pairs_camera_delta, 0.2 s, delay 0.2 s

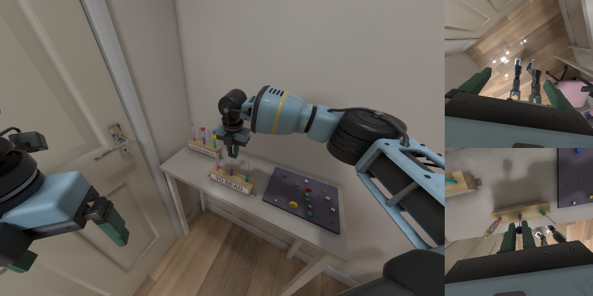R 41 24 580, 5 74 67, 89 28 -37, 13. L -211 143 212, 0 80 60, 97 -15 21, 110. Base. Camera 1338, 0 -80 -60

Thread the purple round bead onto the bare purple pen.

R: position x=+0 y=+2 z=+1 grip=-5
